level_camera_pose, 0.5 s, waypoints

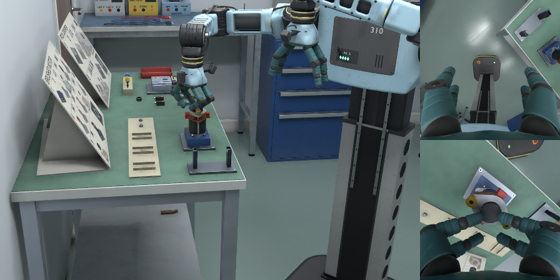R -43 548 1487, 0 100 -3, 69 -2 -72, 19, tips 19 -17 108, 19 18 111, -19 18 109, -19 -18 109. L 228 384 1310, 0 100 0, -80 0 60, 112, tips 19 66 131, 19 -66 131, -19 -66 131, -19 66 131. Base. Camera 657, 1 40 92, 100 -2 0
R489637622500600497569498428019t500500500i500500500m500500500r500500500 L557596577500600500420500560112t500500500i500500500m500500500r500500500 B500500500

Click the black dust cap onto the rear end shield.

R489637621500600497569498428021t499499501i500500498m500499500r500501500
